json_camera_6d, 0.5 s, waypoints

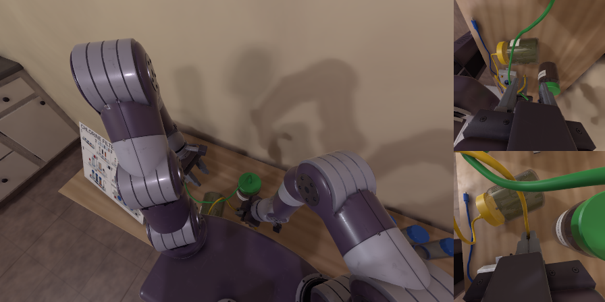R 50 240 724, -46 32 83, 41 -75 52, 5. L -94 93 663, 40 69 60, 47 -72 51, 44. Base. Camera 830, 0 -58 -81
{"right": {"position": [0.050, 0.240, 0.724], "rotation": [-0.787, -0.580, -0.209, 0.415, -0.749, 0.517], "gripper": 0.005}, "left": {"position": [-0.094, 0.093, 0.663], "rotation": [-0.788, -0.081, 0.610, 0.472, -0.717, 0.514], "gripper": 0.044}, "base": [0.000, 0.000, 0.000]}

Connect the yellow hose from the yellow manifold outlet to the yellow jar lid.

{"right": {"position": [0.040, 0.233, 0.720], "rotation": [-0.772, -0.599, -0.214, 0.431, -0.740, 0.517], "gripper": 0.005}, "left": {"position": [-0.092, 0.097, 0.663], "rotation": [-0.786, -0.060, 0.616, 0.459, -0.724, 0.515], "gripper": 0.044}, "base": [0.000, 0.000, 0.000]}
